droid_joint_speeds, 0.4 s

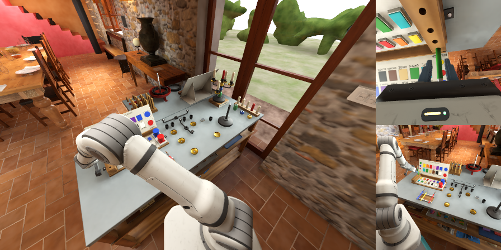R joints -60 48 89 -79 26 107, 504 579 113, 65 26 -72, -37 93 0, 28. Torso joints 448. Base. Camera 5 138 745, 72 -11 -68, -15 -99 0

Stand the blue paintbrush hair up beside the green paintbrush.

[0.07, -0.30, 0.17, 1.58, 0.08, -1.57, 0.72, 0.000, 0.000, 0.000, 0.000]
